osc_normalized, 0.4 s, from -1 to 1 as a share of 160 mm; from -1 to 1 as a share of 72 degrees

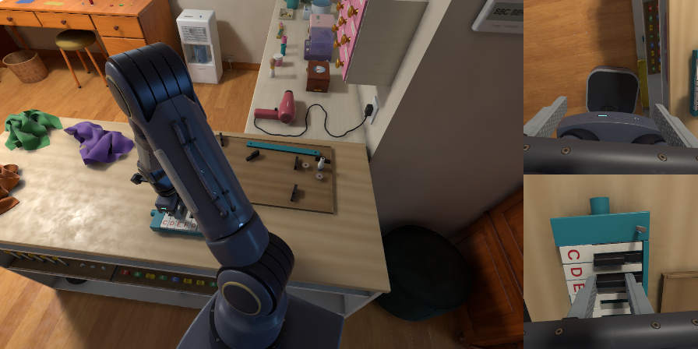R 393 -359 830, 0 -2 -100, 27 -96 2, 36. L 375 43 1175, 0 0 -100, 0 -100 0, 110. Base. Head -68 52. Camera 1 -71 1536, 23 -57 -79, -93 -37 0

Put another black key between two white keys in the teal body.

[0.005, 0.000, -0.012, 0.005, 0.002, -0.001, 0.08, 0.000, 0.000, 0.000, 0.000, 0.000, 0.000, -1.00, 0.000, 0.000, 0.000, 0.000, 0.000]
